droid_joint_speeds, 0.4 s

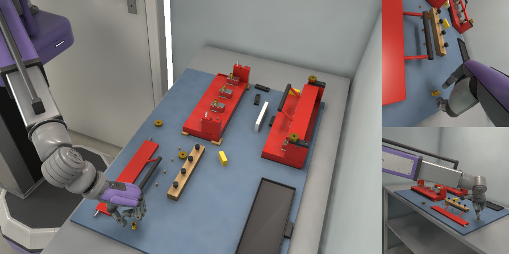R joints 32 79 152 39 -62 -99, 685 -276 53, 22 -20 -96, 67 74 0, 7, tips 15 29 122, 15 66 123, 6 36 87, -9 31 78, -18 32 70. Torso joints 668. Base. Camera 1029 -627 820, -33 64 -69, 89 46 0

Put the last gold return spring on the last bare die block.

[0.00, -0.07, 0.011, 0.02, 0.05, -0.05, 0.92, 0.000, 0.000, 0.000, 0.000, 0.000, 0.000, 0.000, 0.000, 0.000, 0.000, 0.000, 0.000, 0.000, 0.000, 0.000, 0.000, 0.000, 0.000, 0.000]
